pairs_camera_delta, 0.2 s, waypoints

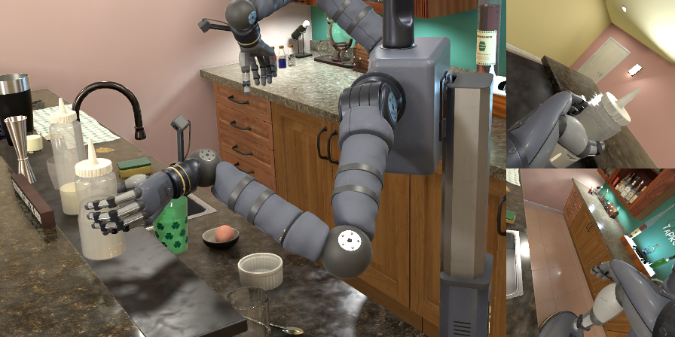R 1 -215 1813, 7 94 33, 30 -34 89, 93, tips 15 -7 124, 21 101 125, 4 101 125, -12 102 122, -28 101 104. L -274 58 1227, -98 20 -5, -12 -32 94, 56, tips 15 -8 124, 21 -78 125, 4 -80 126, -13 -85 122, -27 -88 109. Camera 1748, -7 -94 -33

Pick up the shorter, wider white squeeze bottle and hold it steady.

R: position x=-1 y=+1 z=-3 rotation rx=+0.1 ry=+1.9 rz=+0.7 grip=+1 thumb thumb_x=+0 thumb_y=+0 thumb_z=+0 middle middle_x=+0 middle_y=+0 middle_z=+0 ring ring_x=+0 ring_y=+0 ring_z=+0 little little_x=+0 little_y=+1 little_z=+0 | L: position x=+12 y=-19 z=+0 rotation rx=+0.5 ry=+2.0 rz=+1.1 grip=-16 thumb thumb_x=+2 thumb_y=-27 thumb_z=-3 index index_x=+0 index_y=+14 index_z=-2 middle middle_x=+0 middle_y=+9 middle_z=-2 ring ring_x=+0 ring_y=+3 ring_z=+0 little little_x=-1 little_y=-2 little_z=-1
